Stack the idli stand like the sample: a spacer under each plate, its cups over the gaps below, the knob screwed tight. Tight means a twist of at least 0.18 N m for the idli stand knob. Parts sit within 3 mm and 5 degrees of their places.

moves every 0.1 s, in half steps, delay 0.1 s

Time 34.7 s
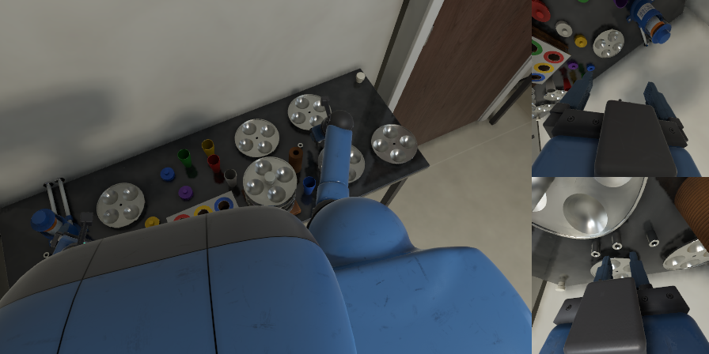C565 R537791428483591539408500460033e534724328 L383728319469577557416451521094e429737234

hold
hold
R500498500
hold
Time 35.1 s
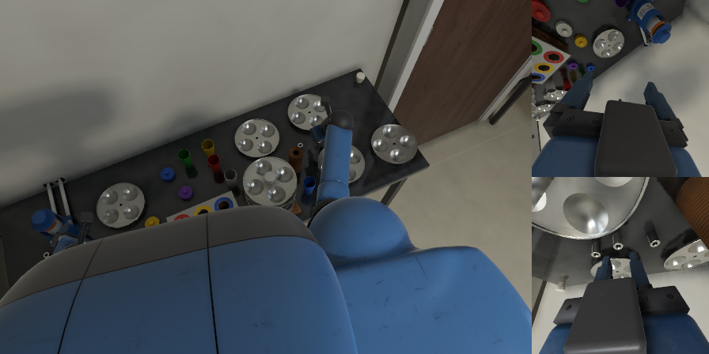C565 R537791428483591539408500460033e534724328 L383728319469577557416451521094e429737234

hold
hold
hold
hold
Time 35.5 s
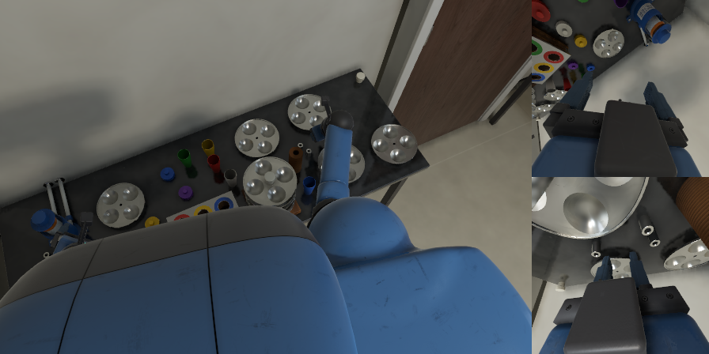C565 R537791428483591539408500460033e534724328 L383728319469577557416451521094e429737234

R499498498
R494490492500492500500
R490484483500482500500
R487486478500474500500
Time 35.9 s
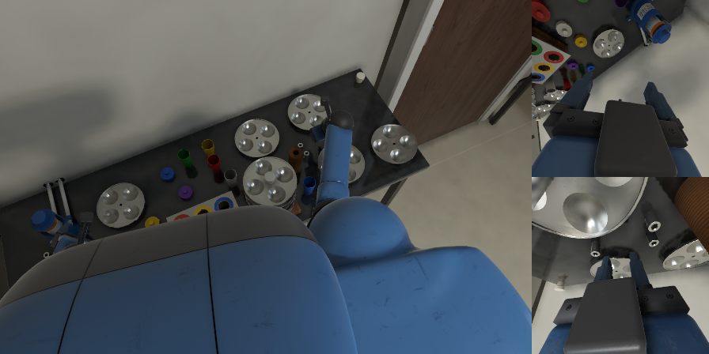C565 R536790427481591537411500455033e534725327 L383728319469577557416451521094e429737234

R484492474500470500500
R483496473500468500500
R484498470500466500500
R485498472501466502500
